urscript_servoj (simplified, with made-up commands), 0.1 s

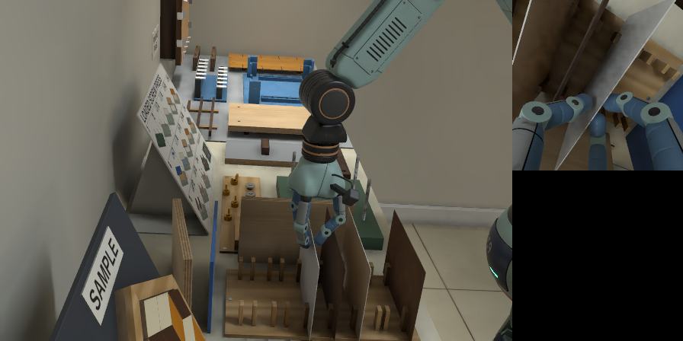R joints -18 33 106 -2 37 11, 464 157 134, 1 1 -100, 99 15 1, 14, tips 0 -15 147, 13 7 147, -13 7 147. Torso joints 321. Base. Camera 473 1139 671, 9 -91 -40, -99 -12 7
servoj([-0.3214, 0.5774, 1.8512, -0.0306, 0.6407, 0.1990])
rq_move(230)
set_thumb([0.000, -0.015, 0.147])
set_index([0.013, 0.007, 0.147])
set_middle([-0.013, 0.007, 0.147])
set_torso([0.321])
set_base([0.000, 0.000, 0.0000])

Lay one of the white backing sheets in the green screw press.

rq_move(246)
set_thumb([0.000, -0.010, 0.147])
set_index([0.009, 0.005, 0.147])
set_middle([-0.009, 0.005, 0.147])
